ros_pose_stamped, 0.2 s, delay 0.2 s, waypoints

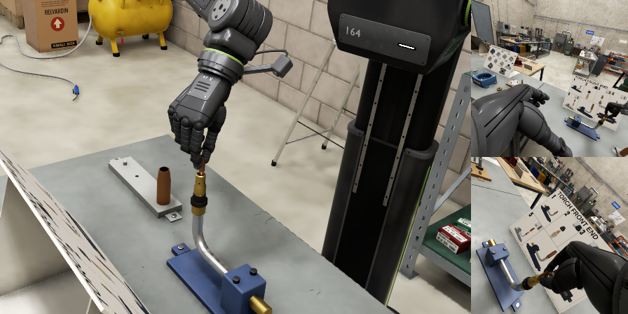R 646 -22 200, 0 0 -100, 99 11 0, 0, tips 13 31 104, 13 48 105, 6 37 54, -8 33 50, -17 33 45. L 399 313 401, 32 -71 -63, -89 -45 6, 81, tips 13 10 103, 18 -89 104, 3 -89 105, -11 -90 102, -24 -88 86. Base. Camera 1141 381 570, -71 -50 -49, -61 79 9
right_pose: {position: {x: 0.6455, y: -0.0220, z: 0.1998}, orientation: {x: -0.667, y: -0.745, z: 0.000, w: 0.000}}
right_gripper: {position: 0.0000}
right_thumb: {thumb_x: 0.0128, thumb_y: 0.0307, thumb_z: 0.1042}
right_index: {index_x: 0.0134, index_y: 0.0478, index_z: 0.1055}
right_middle: {middle_x: 0.0057, middle_y: 0.0372, middle_z: 0.0545}
right_ring: {ring_x: -0.0080, ring_y: 0.0333, ring_z: 0.0495}
right_little: {little_x: -0.0175, little_y: 0.0326, little_z: 0.0448}
left_pose: {position: {x: 0.3993, y: 0.3132, z: 0.4011}, orientation: {x: 0.776, y: -0.462, z: 0.351, w: 0.246}}
left_gripper: {position: 0.0806}
left_thumb: {thumb_x: 0.0126, thumb_y: 0.0103, thumb_z: 0.1033}
left_index: {index_x: 0.0178, index_y: -0.0890, index_z: 0.1043}
left_middle: {middle_x: 0.0033, middle_y: -0.0895, middle_z: 0.1053}
left_ring: {ring_x: -0.0106, ring_y: -0.0901, ring_z: 0.1021}
left_little: {little_x: -0.0237, little_y: -0.0879, little_z: 0.0858}
base: {forward: 0.0000, left: 0.0000, turn_left: 0.000}

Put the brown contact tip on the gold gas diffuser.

right_pose: {position: {x: 0.6451, y: -0.0212, z: 0.1933}, orientation: {x: -0.667, y: -0.745, z: 0.000, w: 0.001}}
right_gripper: {position: 0.0002}
right_thumb: {thumb_x: 0.0136, thumb_y: 0.0378, thumb_z: 0.1020}
right_index: {index_x: 0.0144, index_y: 0.0415, index_z: 0.1029}
right_middle: {middle_x: 0.0056, middle_y: 0.0371, middle_z: 0.0543}
right_ring: {ring_x: -0.0081, ring_y: 0.0335, ring_z: 0.0494}
right_little: {little_x: -0.0172, little_y: 0.0326, little_z: 0.0446}
left_pose: {position: {x: 0.3994, y: 0.3129, z: 0.4011}, orientation: {x: 0.776, y: -0.463, z: 0.351, w: 0.246}}
base: {forward: 0.0000, left: 0.0002, turn_left: 0.000}
